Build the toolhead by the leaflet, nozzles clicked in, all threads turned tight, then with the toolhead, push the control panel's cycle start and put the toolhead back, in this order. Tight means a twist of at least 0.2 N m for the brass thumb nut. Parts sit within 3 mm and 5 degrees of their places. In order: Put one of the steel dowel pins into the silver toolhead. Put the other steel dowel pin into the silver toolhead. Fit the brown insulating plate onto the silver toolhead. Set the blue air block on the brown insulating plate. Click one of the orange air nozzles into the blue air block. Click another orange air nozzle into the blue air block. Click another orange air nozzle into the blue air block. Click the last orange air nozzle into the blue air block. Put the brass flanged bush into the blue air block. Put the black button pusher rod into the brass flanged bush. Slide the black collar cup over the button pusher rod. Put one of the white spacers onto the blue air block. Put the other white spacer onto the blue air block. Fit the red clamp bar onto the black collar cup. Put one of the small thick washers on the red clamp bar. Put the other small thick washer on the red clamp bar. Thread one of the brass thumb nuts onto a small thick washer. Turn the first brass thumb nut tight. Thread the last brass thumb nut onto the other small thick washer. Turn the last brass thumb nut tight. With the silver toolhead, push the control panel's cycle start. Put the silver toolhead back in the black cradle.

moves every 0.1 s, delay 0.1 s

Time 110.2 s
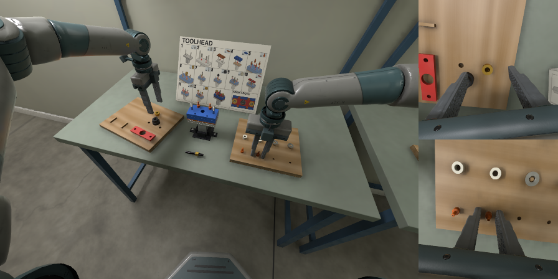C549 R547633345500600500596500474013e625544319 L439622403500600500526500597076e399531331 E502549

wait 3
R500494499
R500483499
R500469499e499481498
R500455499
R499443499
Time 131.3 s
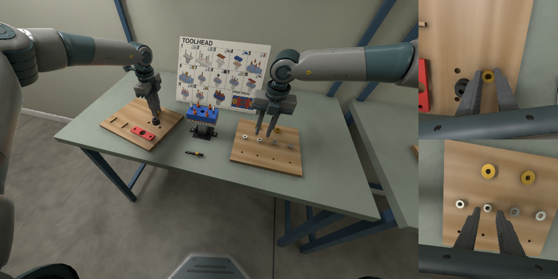C549 R553622362500600500597500474030e624536319 L439631402500600500526500597022e399535332 E502549

L503449497
L507441496
L513437493e508468495
L522437489
L532442484
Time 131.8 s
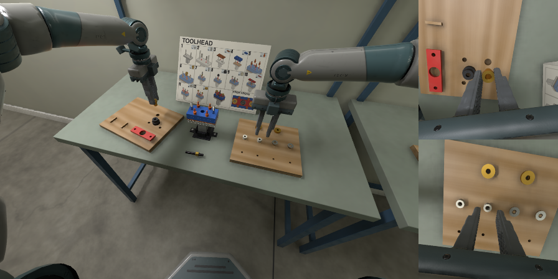C549 R553622362500600500597500474030e624536319 L441611402500600501526499597022e398525329 E502549

L543451479
L551463476
L557474473e529480503
L561485472e532484505
L562492471e534487506
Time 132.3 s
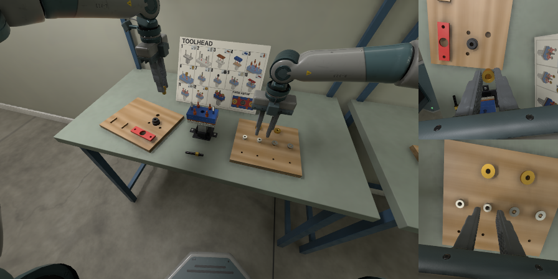C549 R553622363500600500597500474030e623536319 L458593395500600501526499597022e405513328 E502549

L563496470e535491507
R500499499 L563498470e537492507
L560502471
L554509474
L542516480
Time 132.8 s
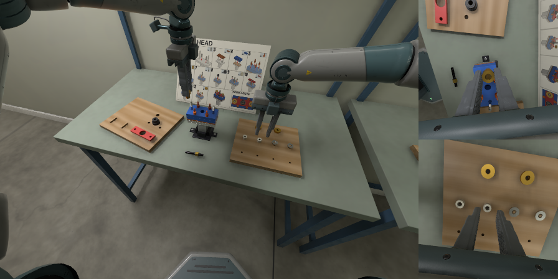C549 R553622363500600500597500474030e623536319 L480591385499600500526500597022e418507330 E502549

L526525486
L512524493
L504517496
hold
hold
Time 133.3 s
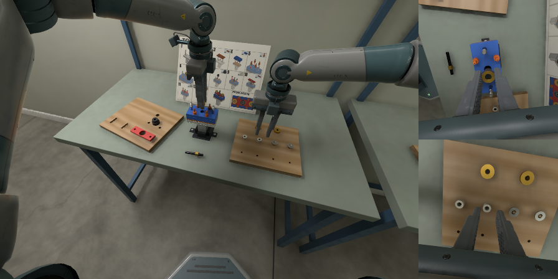C549 R553622363500600500597500474030e623536319 L494599378500600500526500597022e425510333 E502549

hold
hold
L498502499
L498505500
L498508500
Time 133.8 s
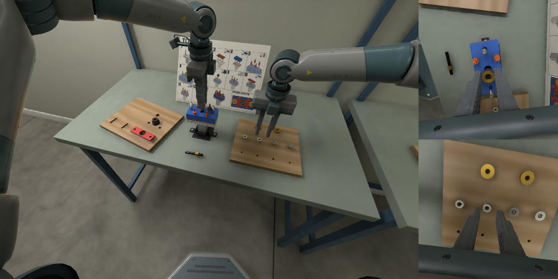C549 R553622363500600500597500474030e623536319 L494600378500600500526500597022e425510333 E502549

L498509499
L499511499
L499514499
L499514499
L499513499e504508504
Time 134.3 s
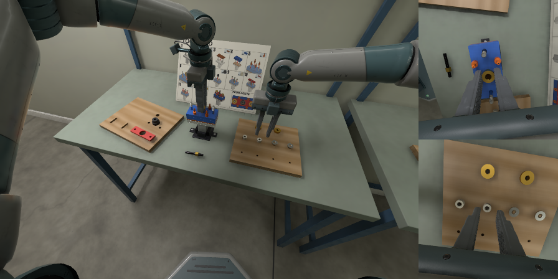C549 R553622363500600500597500474030e623536319 L494605379500600500526500597022e425513334 E502549

L499508499e504505503
Le504503502
hold
hold
L499501499500499500516
hold
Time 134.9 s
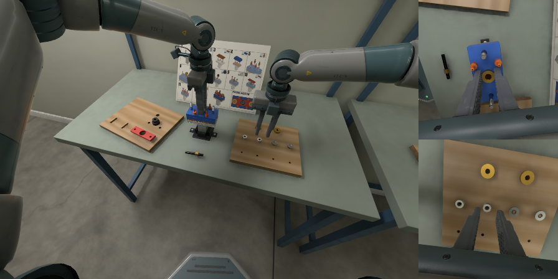C549 R553622363500600500597500474030e623536319 L494608379500600500526500597022e425514334 E502549

hold
hold
L499499498
L499486498
L497473496499500499500
L491468488498500494500
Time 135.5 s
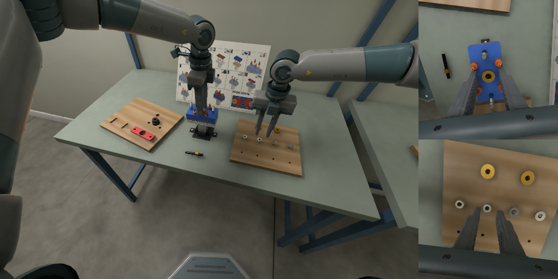C549 R553622363500600500597500474030e623536319 L494606378500600500525500597038e425513334 E502549

L483473477497500488500
L475484466495500482500
L470492461494500478500e419516479
L468498458493500476500e415526475
L470501459493501475500e418533472
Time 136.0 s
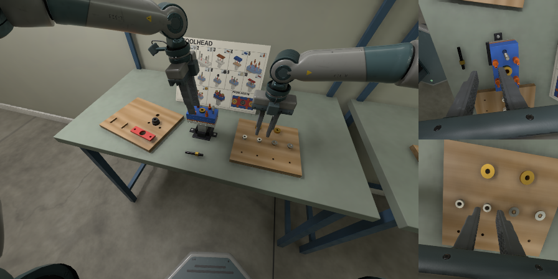C549 R553622363500600500597500475030e623536319 L486598368519598495525500597038e406512328 E502549

L473506462493501475500
L478512466493501475500
L482525471492500476500
L485538476493500478500
L491551483493500479500
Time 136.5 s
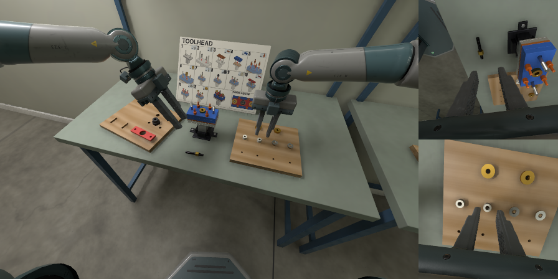C549 R553622363500600500597500474030e624536319 L477603355551585487526500597038e376527316 E502549

L496557489495500481500e480563491
L500554494495500484500e488556495
L502544497497500487500e494544497
Re500502501 L502527498e498530499
L501515498e500516500
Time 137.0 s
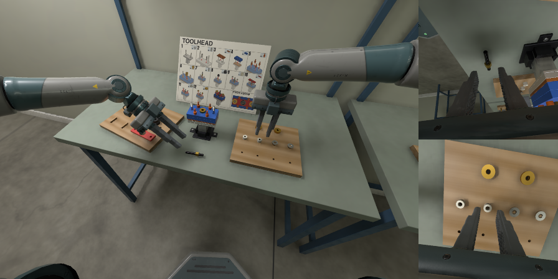C549 R553622363500600500597500474030e624536319 L476623351569570481526500596038e367550311 E502549

hold
hold
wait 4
L501498499
hold
hold
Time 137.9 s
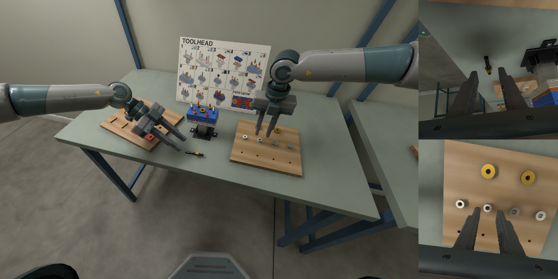C549 R553622363500600500597500474030e624536319 L476626351570568481526500596038e366554311 E502549

L501499499
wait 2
L506509497499500500494
L513519494
L518525493
L520523493500499499500
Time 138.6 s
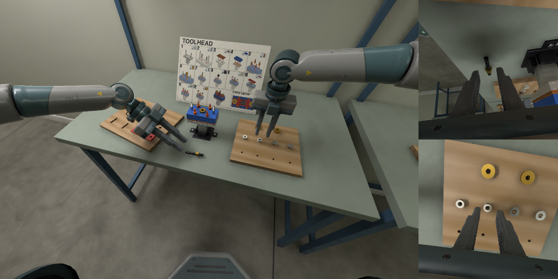C549 R553622363500600500597500474030e624536319 L477627351570568481526500596032e367556312 E502549

L518518494
L514513494
L508508496
hold
hold
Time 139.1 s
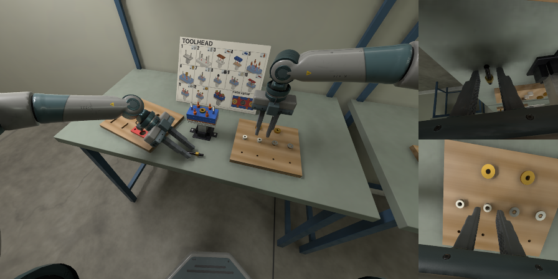C549 R553622363500600500597500474030e624536319 L484636349571568481526500597032e371560315 E502549

hold
L502500499500500501468
hold
L501500498
L501500498500501500500
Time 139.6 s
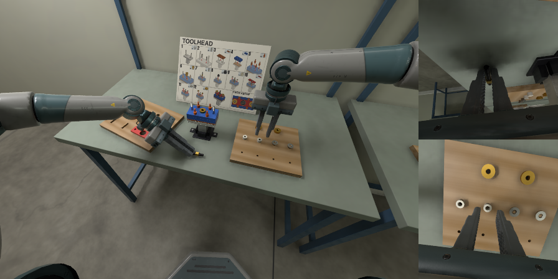C549 R553622363500600500597500474030e624536319 L484636349571568481525500597009e371560316 E502549

hold
hold
L500498498
L500490498
L500480498
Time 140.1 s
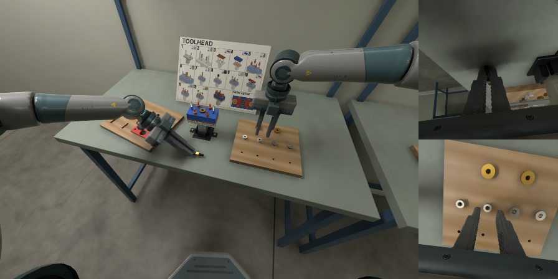C549 R553622363500600500597500474030e624536319 L484636349571568481526500597009e371560316 E502549

L501471499e500483501
L501467499498498499500
L502465499488491496500
L502464499477481493500
L503463499466473489500
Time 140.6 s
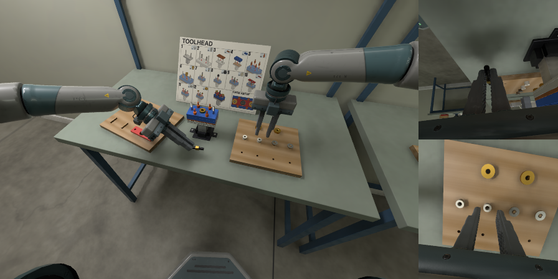C549 R553622363500600500597500474030e624536319 L485625349573566480521506598009e370555315 E502549

L504463500460468487500
L504462501457465486500
L504462503456464486500e480508478
L503462504455464486500e479505476
L502463505455464486500e479503475
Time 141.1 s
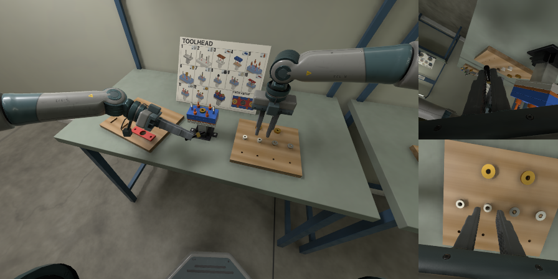C549 R553622363500600500597500474030e624536319 L486610349590541488484557580009e362557307 E502549

L502465506455464486500e480502475
L502467507456464486500e482499477
L502469509456464486500
L502473511456464486500
L502476514456464486500
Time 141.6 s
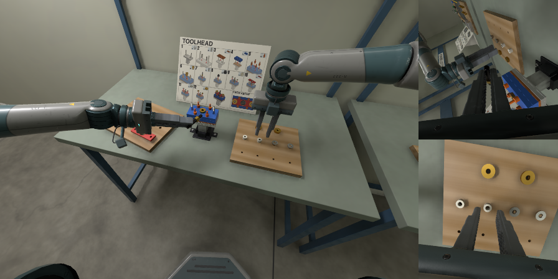C549 R553622363500600500597500474030e624536320 L487596352596523517474595519009e355557297 E502549

L503480516456464486500
L504485518456464486500
L505488520456464487500
L506492522456464487500
L506495523456464487500
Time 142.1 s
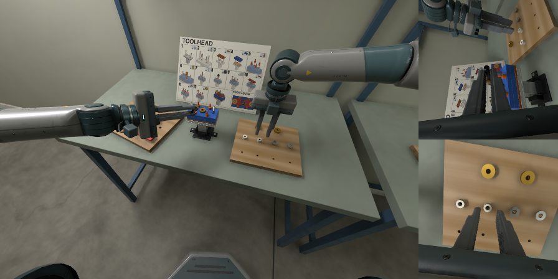C549 R553622363500600500597500474030e624536320 L488590359585524546497590457009e354558296 E502549

L507499524456464487500e529498537
Re498497501 L508501525456464487500
L510503526456464487500
L510504525456464487500
L510504524456464487500
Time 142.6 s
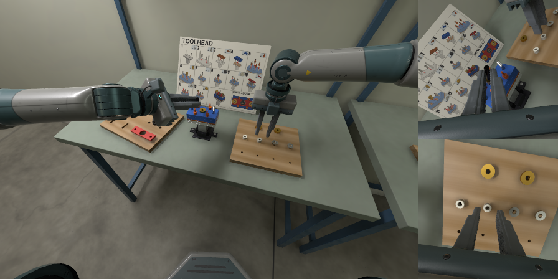C549 R553622363500600500597500474030e624536319 L491590371562548563548541422009e365557310 E502549

L510503521459467488500
L508502514471476491500
hold
hold
hold
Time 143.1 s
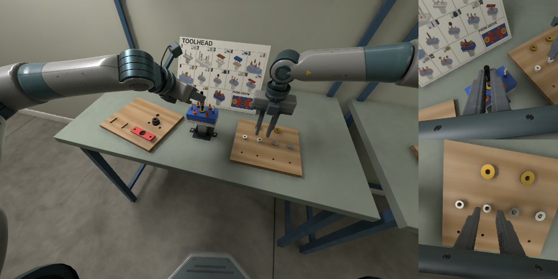C549 R553623363500600500597500474030e623535319 L494591377548567557577500436009e378553322 E502549

L499498499500500500500
hold
hold
hold
L501502500
L501505501e501502501
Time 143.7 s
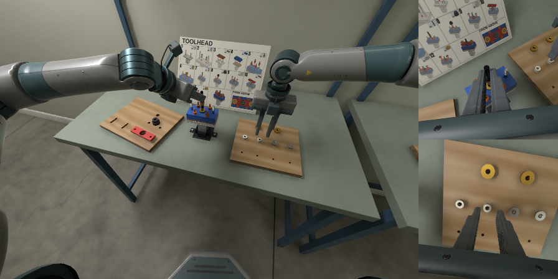C549 R553622363500600500597500474030e623535319 L494591378548567557577500436009e379553322 E502549

L501507501501500500500e502502501
L501508501e502505501
L500511499e500507500
L500514498e501512500
L499517498e501511500
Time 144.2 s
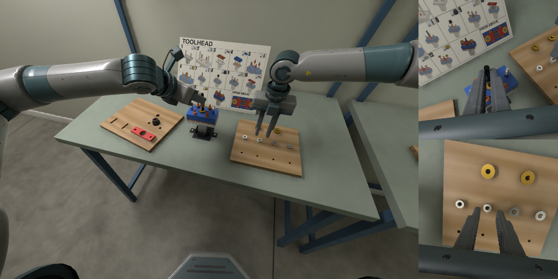C549 R553623363500600500597500474030e623536319 L494594379548566558577500436009e379554322 E502549

L500520499
L500520500
hold
hold
hold
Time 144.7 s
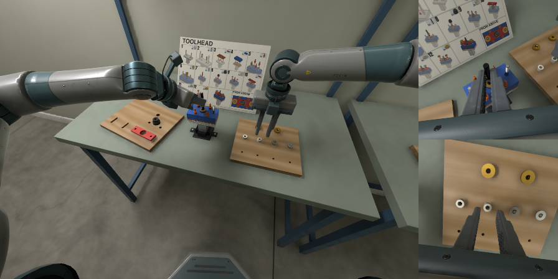C549 R553622363500600500597500474030e623536320 L494596379549564559577501436010e379556322 E502549

hold
L500502499
L500494499
L500486499
L500479499
L500480498
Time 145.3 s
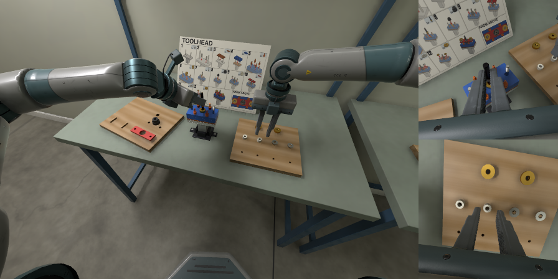C549 R553622363500600500597500474030e623535319 L494595378548567557577500436009e379555322 E502549

hold
hold
hold
L500499500
hold
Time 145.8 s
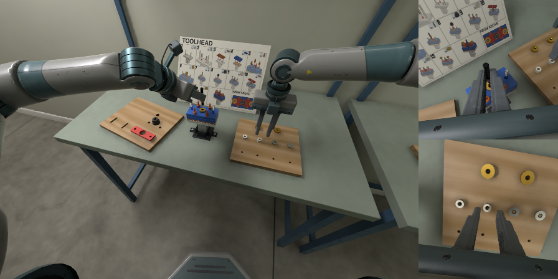C549 R553622363500600500597500474030e623535319 L494591378548567557577500436009e379552323 E502549

L500500499
L500504498
L500508498
L499511498500500499500
L499511498
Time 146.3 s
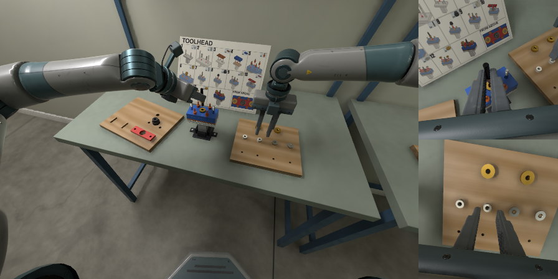C549 R553622363500600500597500474030e623535319 L494591378548567557577500436009e379553323 E502549

L499510498
L500511499
L500513499
L500515499
L500515499
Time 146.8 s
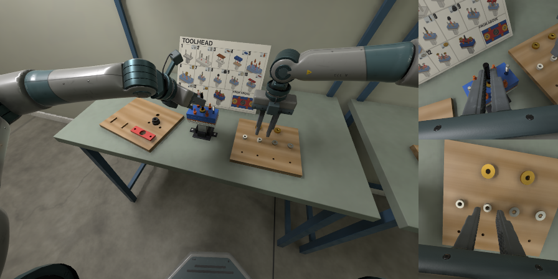C549 R553622363500600500597500474030e623535319 L494596378548566557577500436009e379556322 E502549

L500511499
hold
hold
hold
L500501499500500501511
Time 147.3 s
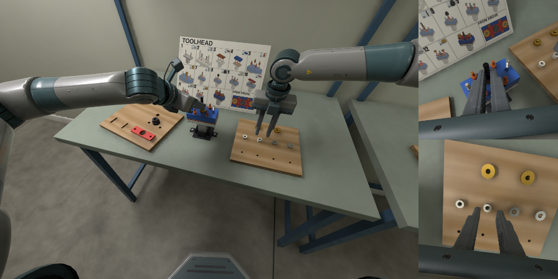C549 R553622363500600500597500474030e623535319 L494601378548566558577500436009e379559322 E502549

hold
L500500499
L500499499500500500500
L500496498
L500483499e500487501
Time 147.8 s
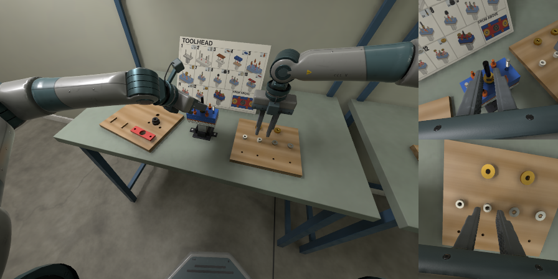C549 R553622363500600500597500474030e623535319 L494601378548566558577500436020e379560322 E502549

L498469499499499500500
L492462502497494499500
L483465504494488498500
L470477509489479496500
L459489512485471495500
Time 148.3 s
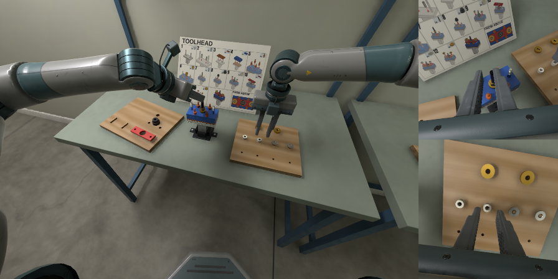C549 R553622363500600500597500474030e623535319 L491591379544568558581497442020e378553322 E502549

L452497514482465495500e497489498
L449501513481463495500e500488499
L449501513481462495500e499488499
L449502512481462495500
L451503511481462495500
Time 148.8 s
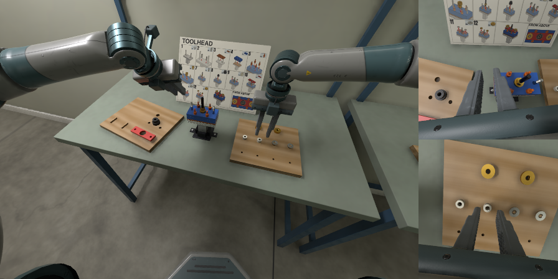C549 R553622363500600500597500474030e623535319 L472590385522580556597480489020e377548321 E502549

L453505510481462495500
L456509508481462495500
L460512506481463495500
L464516504481463494500e508502506
L468520503481463494500e511503508
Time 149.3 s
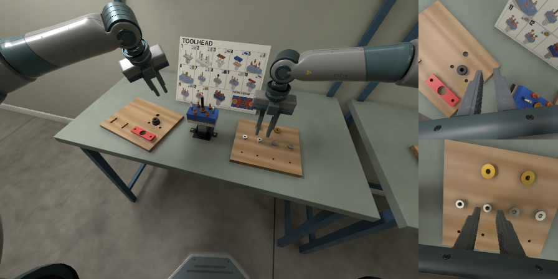C549 R553622363500600500597500474030e623535319 L454593389504592539587477545020e378546321 E502549

L470528503481463495500
L472537503482464495500
L477549501482464495500
L483557499483465495500
L491556497485469496500
